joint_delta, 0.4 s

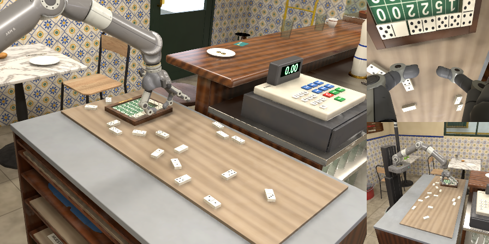R joints -18 55 -21 68 4 59 -26, 798 69 75, 18 -2 -98, 98 10 18, 31, tips 0 -28 158, 30 124 157, 0 26 160, -30 124 157. Torso joints 828. Base. Camera 80 -1200 738, 49 75 -44, 85 -52 7

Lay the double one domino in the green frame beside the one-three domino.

R581459501573513495465500t500500500i500500500m500500500r500502499 B500500500
